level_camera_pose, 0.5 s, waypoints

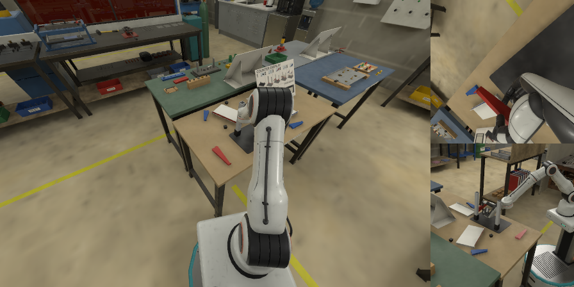R 377 653 790, 73 3 68, 8 99 -12, 15, tips 24 40 154, 25 89 157, 9 64 89, -14 61 79, -32 59 72. Base. Head -11 49. Camera 756, 0 76 65, 100 0 0
R594663447573503568508599488015t500500500i500500500m500500500r500500500l500500500 B500500500 E500500

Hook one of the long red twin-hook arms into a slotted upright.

R595664447573503568504600492000t501506499i501493498l501500501
